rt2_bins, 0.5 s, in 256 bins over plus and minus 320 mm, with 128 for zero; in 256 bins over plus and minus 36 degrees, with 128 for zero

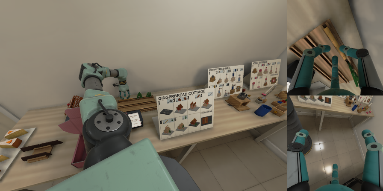R 235 -398 1253, 59 48 -65, 63 -78 0, 142, tips 0 -82 147, 71 41 147, -71 41 147. L 224 748 864, 0 0 -100, 26 96 0, 29, tips 0 22 146, 19 -11 147, -19 -11 147. Base. Head 62 40. Camera 61 76 1447, 36 68 -64, 88 -47 0

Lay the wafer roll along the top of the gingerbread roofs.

0 128 128 128 128 128 128 0 128 128 128 128 128 128 128 128 128 128 128 118 129 130 130 203 128 128 128 128 128 128 128 128 128 128 128 128 128 128
